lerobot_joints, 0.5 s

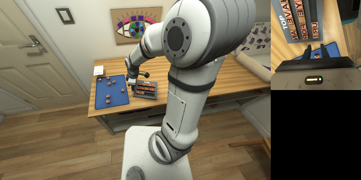R joints -27 12 125 -1 43 126, 418 179 82, 0 -1 -100, -99 14 -1, 32. Torso joints 397. Camera -3 153 620, 59 2 -80, 3 -100 0
{"j1.pos": -26.9, "j2.pos": 12.0, "j3.pos": 125.1, "j4.pos": -0.8, "j5.pos": 42.9, "j6.pos": 125.7, "grip.pos": 29, "t1.pos": 397.3}

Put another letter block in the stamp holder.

{"j1.pos": -35.5, "j2.pos": 19.7, "j3.pos": 116.3, "j4.pos": -0.5, "j5.pos": 44.0, "j6.pos": 134.2, "grip.pos": 29, "t1.pos": 397.3}
